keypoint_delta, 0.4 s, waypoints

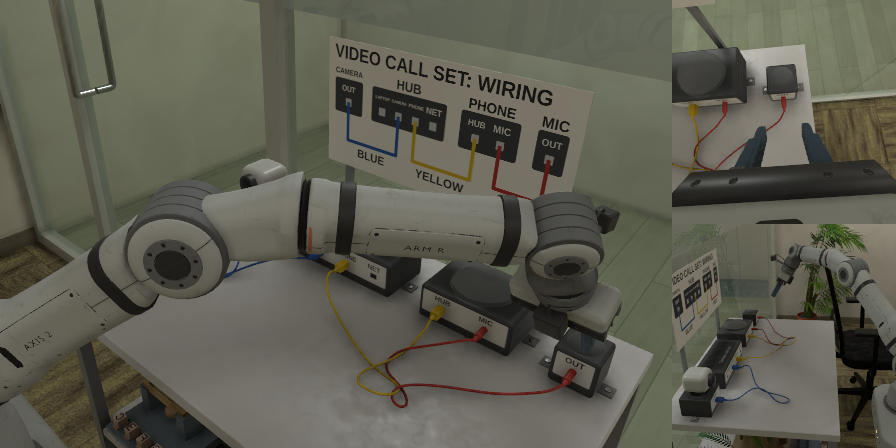R 297 498 593, 33 87 38, 76 0 -65, 45. Base. Camera 668, 1 50 87, 100 -1 0

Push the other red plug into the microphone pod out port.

done
